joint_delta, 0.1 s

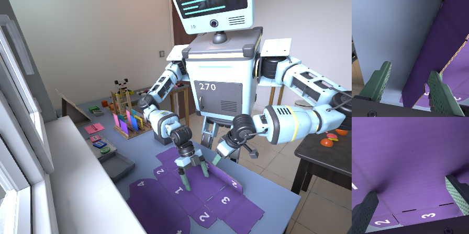R joints 78 15 -85 85 59 -58 -1, 481 56 18, 14 42 -90, -95 33 0, 99. L joints 85 47 -88 115 83 -63 -45, 382 118 83, -11 -41 -91, 95 -32 2, 56. Torso joints 454. Base. Camera 944 280 552, -76 -51 -41, -53 85 -7

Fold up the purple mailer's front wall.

R496496497491501504494501 L493511499515505493506501 B500500500
